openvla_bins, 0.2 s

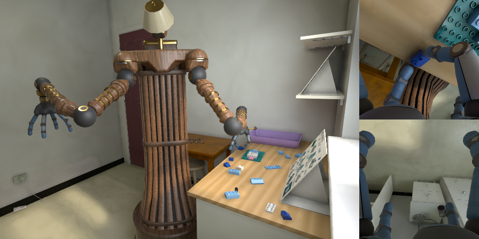R -790 70 1227, 4 98 20, 26 18 -95, 195, tips 0 -110 179, 109 0 179, 0 109 179, -109 0 179. L 488 212 1596, 4 98 19, 67 12 -73, 43, tips 0 31 179, 146 0 157, 0 -31 179, -146 0 158. Base. Camera 566, -4 -98 -20

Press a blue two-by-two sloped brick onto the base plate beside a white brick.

128 128 128 128 128 128 255 128 128 128 128 128 128 128 128 128 128 128 128 128 130 128 128 128 128 56 128 128 128 128 128 128 128 128 128 128 128 128 128 128 128
